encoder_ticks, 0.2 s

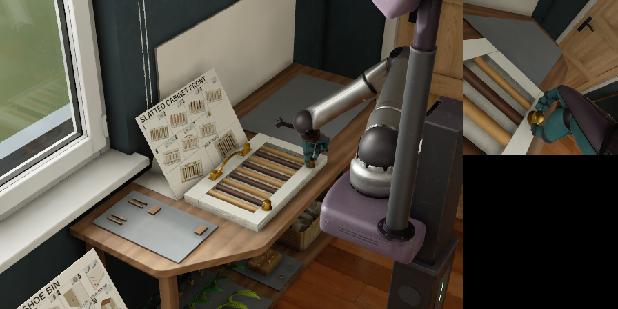R joints 76 76 53 107 56 -69 -54, 421 -322 57, -1 0 -100, 15 -99 0, 29, tips 16 24 124, 24 68 126, 6 69 126, -10 41 61, -22 40 55. Torso joints 744. Base. Camera -481 1453 1382, 47 -69 -55, -83 -56 -1
2909,2915,2655,3268,2689,1261,1438,29,16,24,124,24,68,126,6,69,126,-10,41,61,-22,40,55,744,0,0,2048

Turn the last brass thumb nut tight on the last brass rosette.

3005,2864,2600,3318,2511,1573,1192,29,16,24,124,24,68,126,6,69,125,-10,41,63,-21,38,58,745,0,0,2048
